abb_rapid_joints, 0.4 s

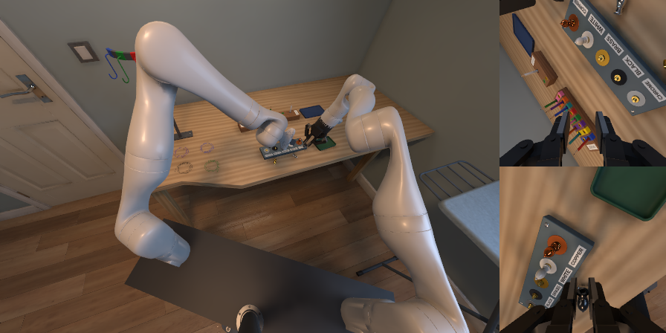R joints 25 64 42 46 -56 85 -21, 696 -86 79, -6 33 -94, -45 -85 -27, 13. L joints 14 38 -33 105 94 44 -7, 633 82 144, 71 3 -70, -69 25 -68, 30. Camera 14 21 717, 57 17 -81, 29 -96 0
T_ROB_R: MoveAbsJ [25.5,63.8,41.8,45.6,-56.1,85.3,-20.5], vmax, fine, tool0;
T_ROB_R: g_MoveTo 12.8;
T_ROB_L: MoveAbsJ [13.8,38.0,-33.1,104.6,93.9,44.2,-7.1], vmax, fine, tool0;
T_ROB_L: g_MoveTo 29.9;

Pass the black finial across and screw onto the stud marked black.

T_ROB_R: MoveAbsJ [23.3,64.7,37.9,46.0,-65.9,87.1,-28.6], vmax, fine, tool0;
T_ROB_R: g_MoveTo 0.0;
